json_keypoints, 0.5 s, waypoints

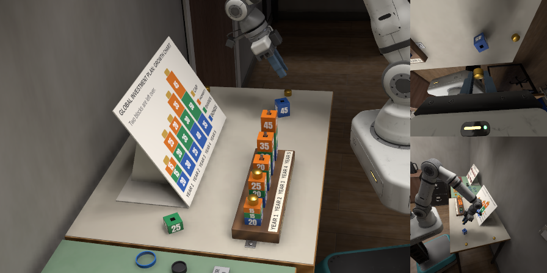R 326 -243 153, -47 15 -87, -31 -95 0, 23. Base. Camera 594 1162 861, -2 -84 -54, -99 8 -8
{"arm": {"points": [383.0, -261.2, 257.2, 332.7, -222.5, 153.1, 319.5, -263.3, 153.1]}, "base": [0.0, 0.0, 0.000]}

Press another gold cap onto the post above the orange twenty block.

{"arm": {"points": [447.6, -66.5, 308.2, 393.7, -37.9, 204.4, 387.5, -56.9, 204.3]}, "base": [0.2, 0.0, 0.000]}
